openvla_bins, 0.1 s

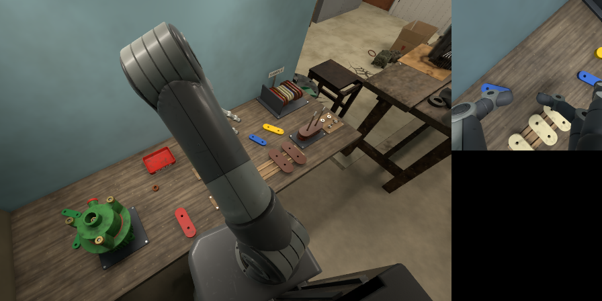R -68 -126 984, 8 27 96, 98 16 -13, 41, tips 0 -36 158, 30 124 157, 0 28 160, -30 124 157. Base. Head -23 55. Camera 853, 0 -57 -82

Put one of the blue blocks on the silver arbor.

128 128 128 128 128 128 55 128 128 128 128 128 128 128 127 128 128 128 128 128 128 128 128 128
